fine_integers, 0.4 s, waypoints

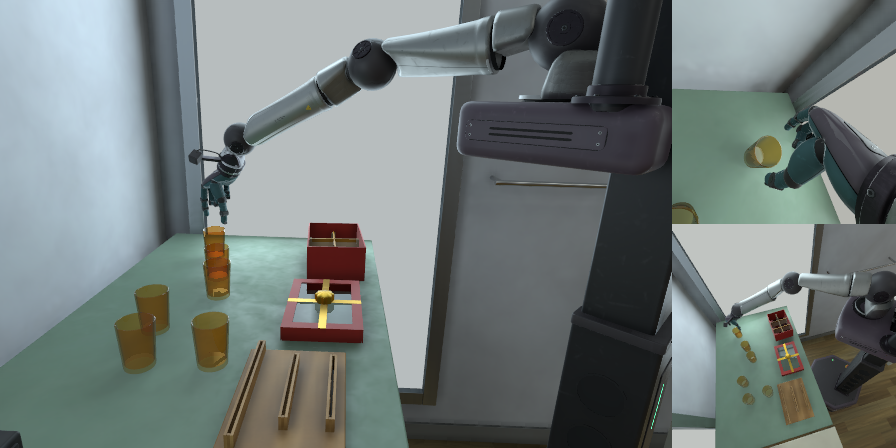R 787 245 916, 0 0 -100, 100 2 0, 52, tips 15 1 124, 15 93 125, 6 43 74, -10 40 66, -21 39 59. Base. Camera -215 745 1210, 70 -66 -28, -68 -74 3
78740,24509,91644,21940,22431,18,5244,1506,69,12422,1525,9307,12516,623,4319,7437,-970,4014,6648,-2083,3879,5915,0,0,0

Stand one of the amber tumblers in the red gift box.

78815,24622,88523,21896,22582,65,4187,1499,952,12497,1527,8485,12598,626,4323,7294,-968,4021,6430,-2091,3906,5777,-5,-2,1
